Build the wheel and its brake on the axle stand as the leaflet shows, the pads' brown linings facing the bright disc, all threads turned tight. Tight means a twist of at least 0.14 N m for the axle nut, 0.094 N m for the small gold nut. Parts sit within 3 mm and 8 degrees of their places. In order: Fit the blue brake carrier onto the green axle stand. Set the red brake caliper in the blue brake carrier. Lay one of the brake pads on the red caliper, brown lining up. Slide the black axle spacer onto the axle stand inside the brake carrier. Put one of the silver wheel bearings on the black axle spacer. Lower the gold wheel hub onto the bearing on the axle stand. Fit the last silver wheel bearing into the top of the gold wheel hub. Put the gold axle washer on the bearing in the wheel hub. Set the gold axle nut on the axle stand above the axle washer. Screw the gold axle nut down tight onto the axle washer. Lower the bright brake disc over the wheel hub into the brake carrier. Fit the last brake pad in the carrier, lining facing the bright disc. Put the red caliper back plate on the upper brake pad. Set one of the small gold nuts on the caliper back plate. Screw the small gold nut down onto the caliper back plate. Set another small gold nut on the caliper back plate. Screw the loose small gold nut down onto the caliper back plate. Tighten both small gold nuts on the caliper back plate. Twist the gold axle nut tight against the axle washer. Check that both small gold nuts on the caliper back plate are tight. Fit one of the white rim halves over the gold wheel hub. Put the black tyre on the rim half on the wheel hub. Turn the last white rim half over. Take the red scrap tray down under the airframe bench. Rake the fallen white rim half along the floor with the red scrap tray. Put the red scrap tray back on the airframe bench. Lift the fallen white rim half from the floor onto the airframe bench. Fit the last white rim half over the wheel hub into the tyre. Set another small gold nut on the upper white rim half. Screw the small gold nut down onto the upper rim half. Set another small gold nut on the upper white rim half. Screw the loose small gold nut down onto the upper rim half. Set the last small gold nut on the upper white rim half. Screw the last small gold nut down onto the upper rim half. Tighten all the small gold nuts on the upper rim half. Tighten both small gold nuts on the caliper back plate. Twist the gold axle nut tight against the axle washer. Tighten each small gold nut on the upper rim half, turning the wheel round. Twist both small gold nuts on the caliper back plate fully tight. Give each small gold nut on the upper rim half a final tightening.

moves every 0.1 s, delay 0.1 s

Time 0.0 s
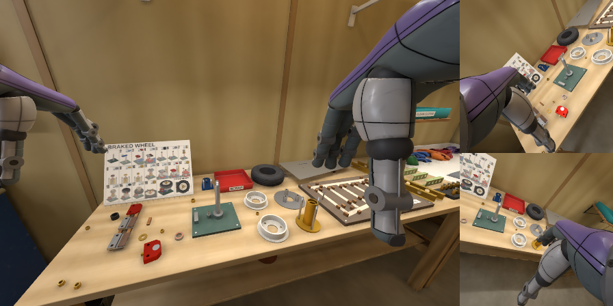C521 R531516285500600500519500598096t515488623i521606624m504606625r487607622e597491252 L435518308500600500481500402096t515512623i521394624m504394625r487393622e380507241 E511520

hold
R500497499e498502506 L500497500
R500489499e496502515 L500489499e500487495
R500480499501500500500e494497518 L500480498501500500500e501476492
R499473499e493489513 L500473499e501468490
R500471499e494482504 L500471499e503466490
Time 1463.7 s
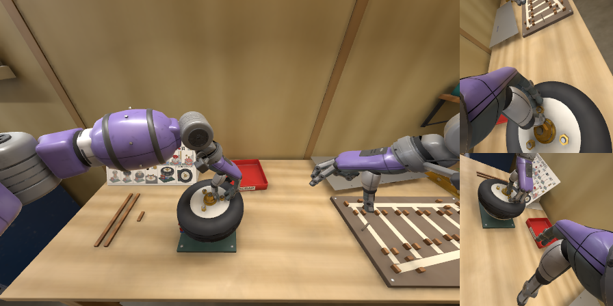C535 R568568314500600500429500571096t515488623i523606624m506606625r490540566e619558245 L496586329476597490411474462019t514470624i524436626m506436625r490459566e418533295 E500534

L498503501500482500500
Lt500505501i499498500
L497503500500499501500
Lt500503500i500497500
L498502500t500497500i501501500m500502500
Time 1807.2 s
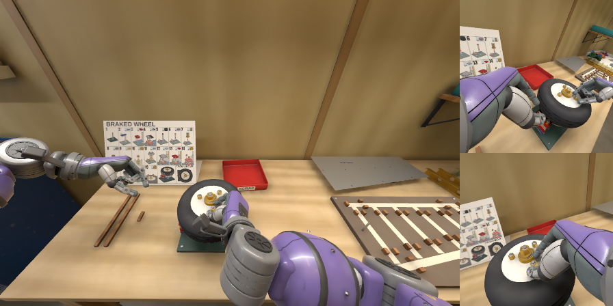C535 R491587318442569543552491585010t516529625i516564626m506544574r490540566e575587272 L440574324567567468457500410009t515470625i515436625m506456574r490460566e379546247 E500534

hold
hold
R500501500500501500500
Rt498500500
R500501500500499500500
R500502501500495499500
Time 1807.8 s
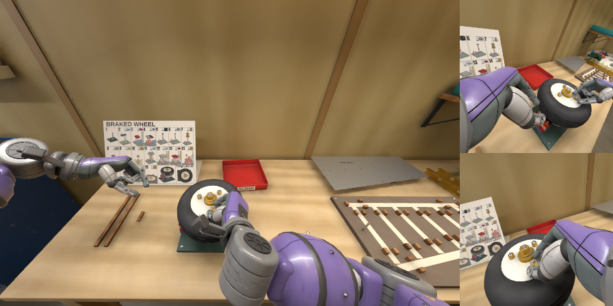C535 R491587318442569543552491585009t516530624i516564626m506544574r490540566e574587272 L440574324567567468457500410009t515470625i515436625m506456574r490460566e379546247 E500534

R501504502500492499500
R501506501500494500500
R500508501499497500500t497499500i499500500
hold
hold
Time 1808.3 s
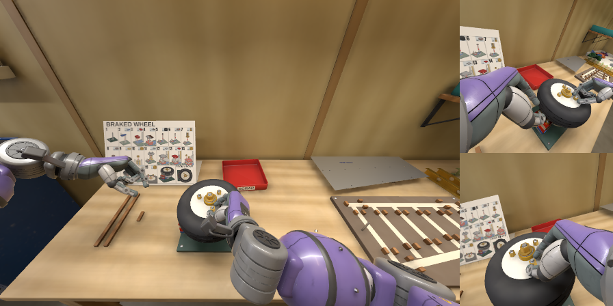C535 R491588318438569538545491589007t518532624i515564626m506544574r490540566e579586271 L440574324567567468457500410009t515470625i515436625m506456574r490460566e379546247 E500534

Rt494497501
Rt493497501
hold
R500506501500500499500t492496501
hold
Rt491495500
R499506502t490495500
Rt489495500
Rt489495500
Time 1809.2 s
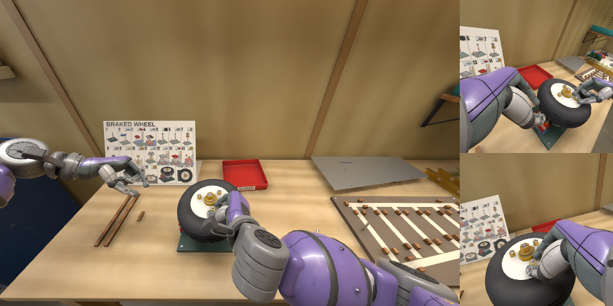C535 R491588318438569538545491589008t518531624i515563626m506544574r490540566e579586271 L440574324567567468457500410009t515470625i515436625m506456574r490460566e379546247 E500534

hold
Ri500501500
Ri500499500
Rt496503500i501495500
Rt497503500
Rt498504500i501494500
Rt497504500i500499500
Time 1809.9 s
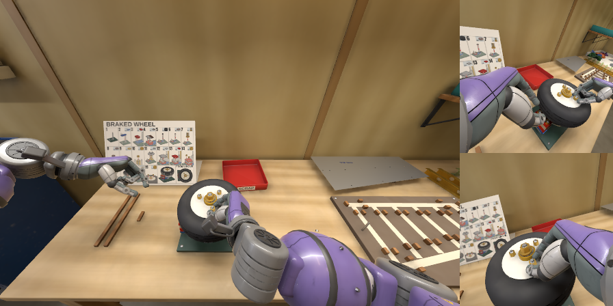C535 R491588318438569538545491589005t518532624i516560626m506544574r490540566e579586271 L440574324567567468457500410009t515470625i515436625m506456574r490460566e379546247 E500534

Rt497504500
Rt496501500i500496499
Rt497505498i501489497m500500499r500500499
Rt497510496i502484495m500500497r500500497
Rt497513495i502483494
Rt497514495m500500497r500500497
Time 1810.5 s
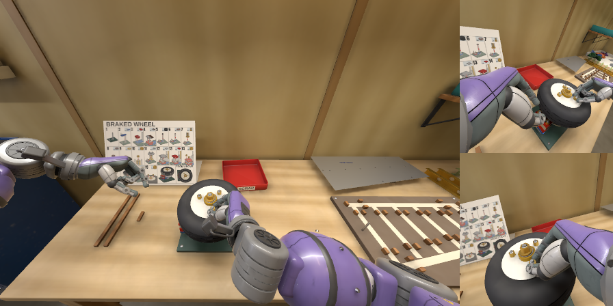C535 R491588318438569538545491589002t519534624i516557626m506544572r490540564e579586271 L440574324567567468457500410009t515470625i515436625m506456574r490460566e379546247 E500534

Rt498514496m500500497r500500497
Rm500500497
Rm500500497r500500497
hold
Rm500500497r500501497
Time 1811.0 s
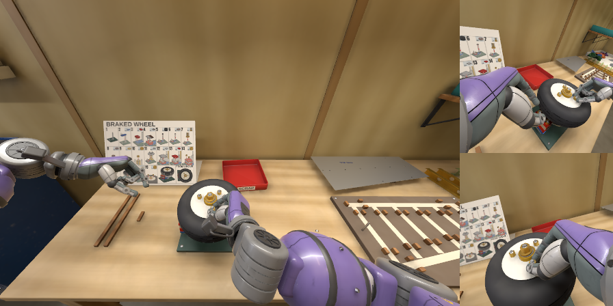C535 R491588318438569538545491589001t519534624i516557626m506544568r490540559e579586271 L440574324567567468457500410009t515470625i515436625m506456574r490460566e379546247 E500534

R499506500499502499500t498521492i504477490m500500497
R499506500499504499500t499526489i505473487m500500497
R499506500499506499500t499527488i505472486m500501497r500501499
R498505501499508499500t499522490
R497504502499511499500t499520491i503482490r500501499e481506503
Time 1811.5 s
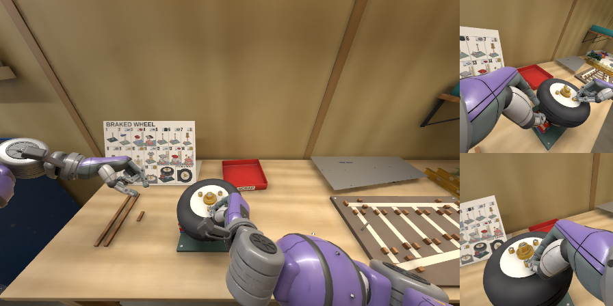C535 R491588317440569541550491586000t519541622i518548623m506545563r490542557e577587271 L440573324567567468457500410009t515470625i515436625m506456574r490460566e379546247 E500534

R497504502500512500500r500501499e479506503
R497504502500513500500
R497505503500514499500t497494502i499502502m500498512r500498510
R498505503500511499500
Rt498501501i499500500m500500508
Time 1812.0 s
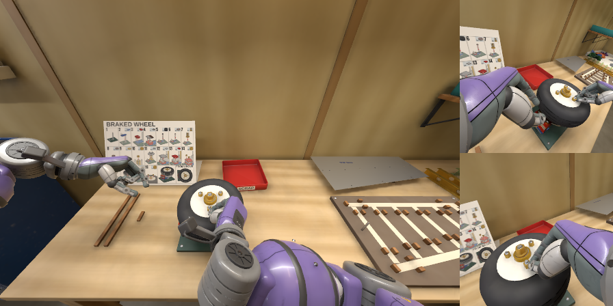C535 R491588317450569553567491574000t518539623i517551625m506543570r490541561e566590272 L440573324567567468457500410009t515470625i515436625m506456574r490460566e379546247 E500534

R498506504t499512496i502488494m500501499r499500500
R498506504499501499500t500522491i504479488m500500497r500500497
Rt501524489i505478488m500500497
Rm500500497r500500497
Rm500500497r500500497
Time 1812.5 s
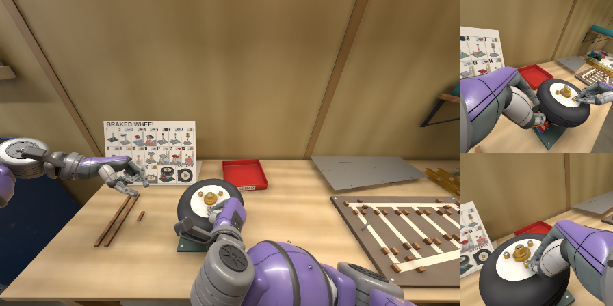C535 R491588317451569554568491573000t518540623i517549624m506544571r490541562e564591272 L440573324567567468457500410009t515470625i515436625m506456574r490460566e379546247 E500534

R499504505t500519492i503484491m500500499r500500499
R499503505t499506497i501497497m500500502r500500502
Rt497491501i498512501m500500505r500500505
R499503505t497487502i497516502m500500505r500500505
Rt497486502m500500502
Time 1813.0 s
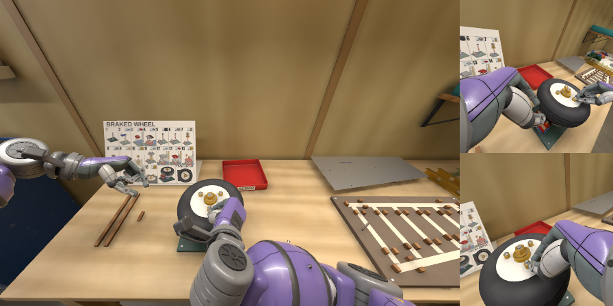C535 R491588317452569554568491572000t517538622i516556624m506544572r490540564e564591272 L440573324567567468457500410009t515470625i515436625m506456574r490460566e379546247 E500534

Rt497486503i499507501m500500501
Rt497485502
Rt497485503
Rt497484503
Rt496484503
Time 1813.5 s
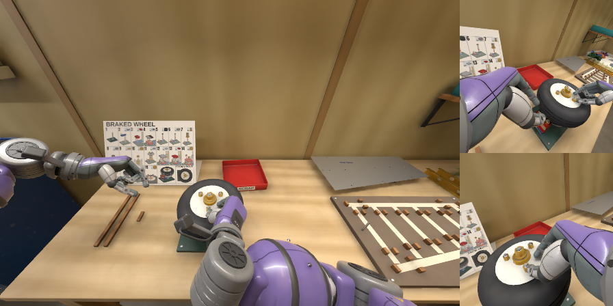C535 R491587317452569554569491572008t517532623i515566626m506544574r490541566e563591272 L440573324567567468457500410009t515470625i515436625m506456574r490460566e379546247 E500534

Rt495485502
Rt494485502
Rt494487502i500499500
R498501500t497497500i500497499
R500496500t498507499i501491498m500500498r500500498
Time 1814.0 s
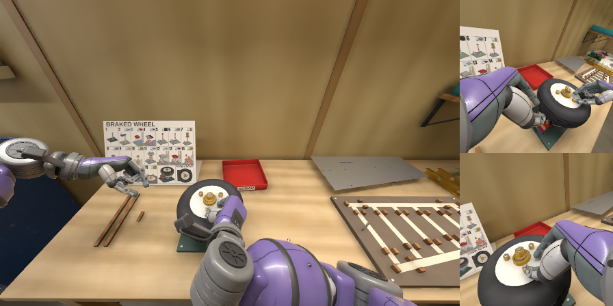C535 R491587318452569554569491572011t517528624i515565625m506544574r490541566e563591272 L440574324567567468457500410009t515470625i515436625m506456574r490460566e379546247 E500534

R502493502499496500500t499515496i502485495m500500497r500500497
R505492504499490501500t501519494i503483494m500500497r500500497e521492504
R507495506498485501500t500497501i499507502m500500502r500500502e533489501
R507498506497482501500m500500502e538487498
R506499506497480502500m500500502
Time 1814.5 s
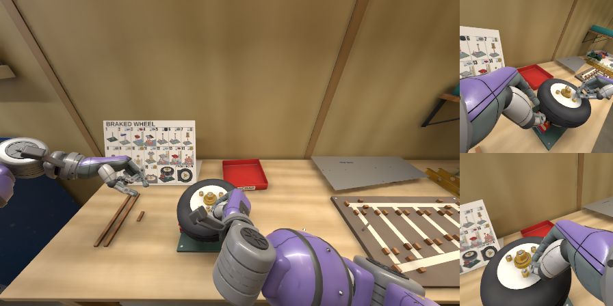C535 R493585319444570544557494582000t515536623i516557623m507544573r490540565e570588273 L440573324567567468457500410009t515470625i515436625m506456574r490460566e379546247 E500534

R505500506497480502500i499504501
R505500506498480502500
R505500506498480501500
R506500507498480501500
R505499507499480501500
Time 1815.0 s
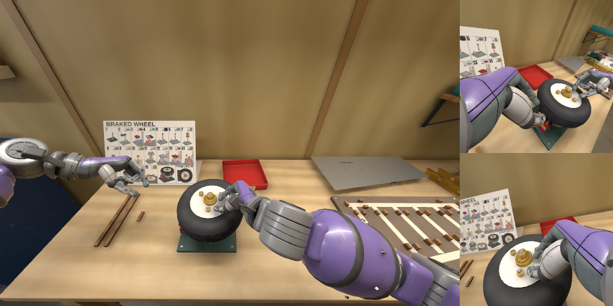C535 R495585321431570518524499597009t515530624i515563625m507544574r490541566e589580270 L440573324567567468457500410009t515470625i515436625m506456574r490460566e379546247 E500534

R505499507499480500500e525474501
R504498508499480500500
R504498508500480500500
R504499508500480500500
R503499508500480500500
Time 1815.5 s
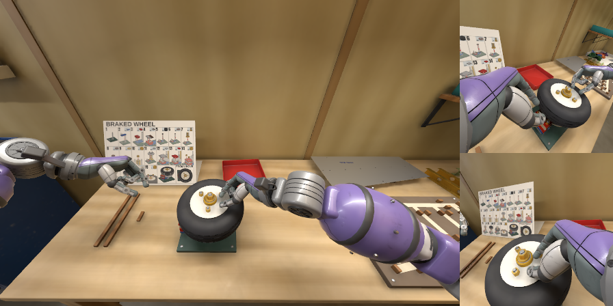C535 R497584323429570492488500599009t515530624i515563625m507544574r490541566e600568270 L440573324567567468457500410009t515470625i515436625m506456574r490460566e379546247 E500534

R503499509500480500500
R502499509499480500500
R501499509499480500500
R499499508500480501500
R499500507500480501500
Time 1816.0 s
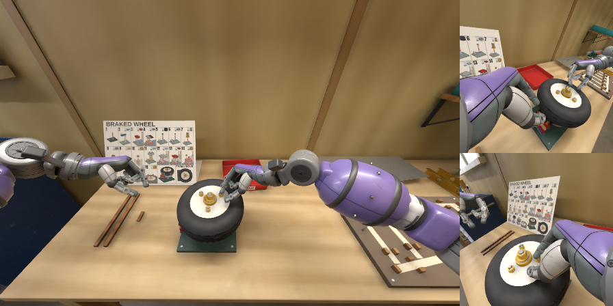C535 R498583327436570467455501589009t515530624i515563625m507544574r490541566e600559276 L440573324567567468457500410009t515470625i515436625m506456574r490460566e379546247 E500534

R499500507500480500500
R498499507501480501500
R497500506502480502500
R497501505502480502500
R496502504502480502500
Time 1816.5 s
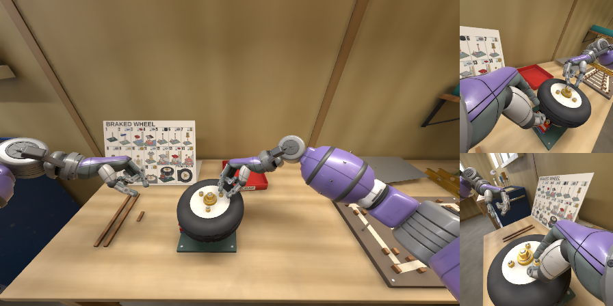C535 R498583330450569448426498568009t515530624i515563625m507544574r490541566e590561283 L440573324567567468457500410009t515470625i515436625m506456574r490460566e379546247 E500534

R495503504502480502500
R495503504502480502500
R495503504502480503500
R496506502501485502500
R497509501501490501500
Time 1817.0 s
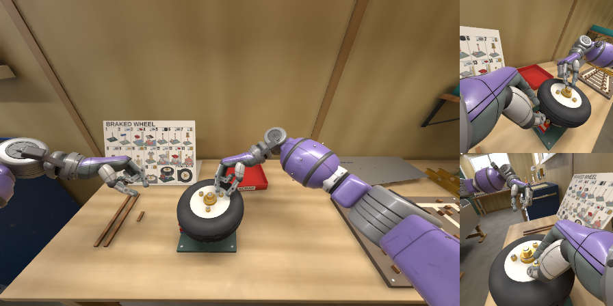C535 R496585332468569435408492538009t515530624i515563625m507544574r490541566e574560292 L440574324567567468457500410009t515470625i515436625m506456574r490460566e379546247 E500534

R499508500
R500504500
R501502500500500500500
hold
R500501500
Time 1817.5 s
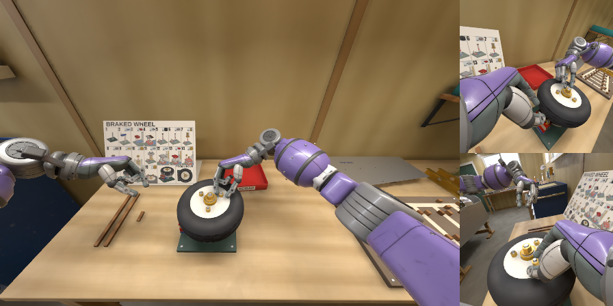C535 R496587332471569434406491532008t516531624i515564625m507544574r490541566e569560294 L440573324567567468457500410009t515470625i515436625m506456574r490460566e379546247 E500534

R499501501
R497502502500501500500t498499500
R497503501500502500500
R498504501
R499505500
